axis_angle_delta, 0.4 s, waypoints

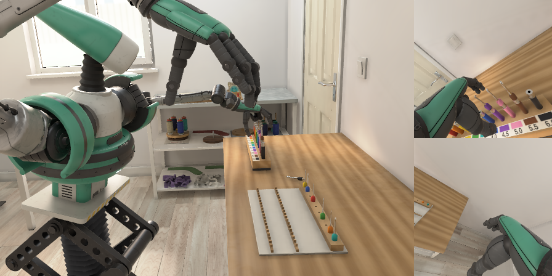R 482 -387 435, 0 0 -100, 100 0 0, 96, tips 15 -12 123, 21 106 124, 4 106 125, -13 107 122, -28 104 102. L 451 561 132, 29 12 -95, -88 -36 -31, 79, tips 15 0 124, 24 -94 125, 6 -94 125, -10 -40 66, -21 -39 60. Base. Camera 603 -880 522, -24 93 -28, 97 24 -5

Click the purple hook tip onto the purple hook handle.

right position: 0.0 0.0 0.0
left position: 1.2 0.2 -1.6; rotation: 0.00 0.01 -1.00 0.5; gripper: 7.9; thumb: 0.0 0.0 0.0; index: 0.0 0.1 0.0; middle: 0.0 0.1 0.0; ring: 0.0 0.0 -0.1; little: 0.0 0.0 0.0
base: 0.0 0.0 0.0
